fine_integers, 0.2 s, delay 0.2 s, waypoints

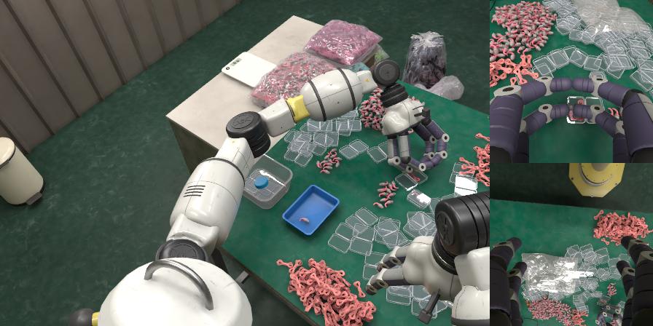R 549 158 279, 0 0 -100, -70 72 0, 202, tips 29 -117 235, 29 116 235, -29 116 235, -29 -116 235. L 800 653 53, 25 -70 -67, -92 -38 6, 0, tips 29 13 210, 29 -11 211, -29 -15 211, -29 15 211. Camera 245 -128 1197, -1 64 -77, 98 -15 -14
54914,15805,27924,-11807,29105,10,20170,2948,-11667,23462,2948,11645,23469,-2948,11645,23468,-2948,-11647,23468,79971,65317,5282,20864,-13571,8832,0,2948,1252,21038,2948,-1100,21053,-2948,-1526,21109,-2948,1548,21118

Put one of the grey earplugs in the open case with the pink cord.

54893,15837,27975,-11807,29109,8,20170,2948,-11659,23465,2948,11634,23473,-2948,11634,23473,-2948,-11634,23473,79793,65322,4319,20920,-13564,8839,0,2948,1250,20989,2948,-1078,20980,-2948,-1406,20972,-2948,1416,20975
